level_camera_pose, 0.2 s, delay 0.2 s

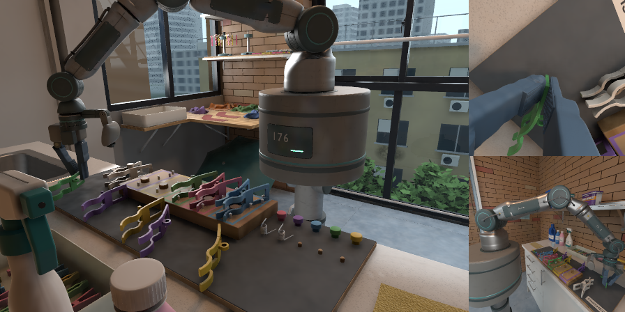R -446 296 856, 0 100 1, 100 0 1, 4. Base. Camera 347, -1 28 96, 100 3 0
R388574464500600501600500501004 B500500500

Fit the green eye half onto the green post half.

R404561461500600501600500494000
